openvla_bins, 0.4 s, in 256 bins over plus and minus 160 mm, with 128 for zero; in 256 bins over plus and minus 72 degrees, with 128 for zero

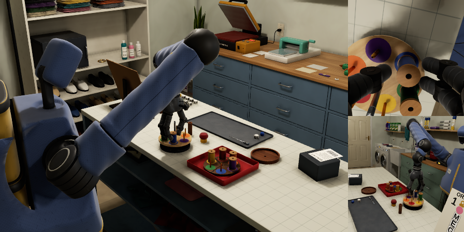R -2 78 1922, 0 94 34, -71 24 -67, 40, tips 0 -32 176, 15 31 178, -15 30 178. Camera 899, -2 -92 -38

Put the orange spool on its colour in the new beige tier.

129 109 120 128 128 128 70 128 128 128 128 128 128 128 128 128
